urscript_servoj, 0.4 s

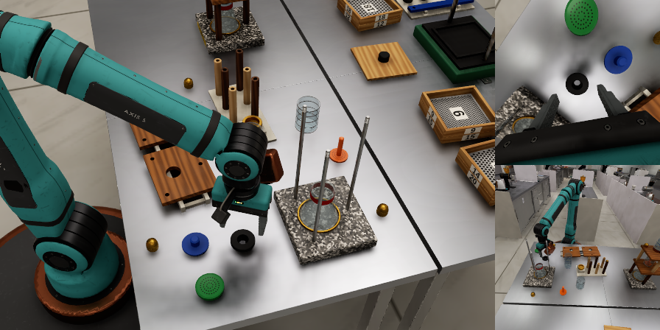R joints 46 -13 131 0 62 -86, 348 -300 70, 0 0 -100, -64 77 0, 72. Base. Camera -37 -847 1008, 39 54 -75, 81 -59 0
servoj([0.8089, -0.2312, 2.2844, 0.0031, 1.0897, -1.5030])
rq_move(88)
set_base([0.000, 0.000, 0.0000])

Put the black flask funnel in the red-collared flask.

servoj([0.8094, -0.2248, 2.2995, 0.0042, 1.0644, -1.5086])
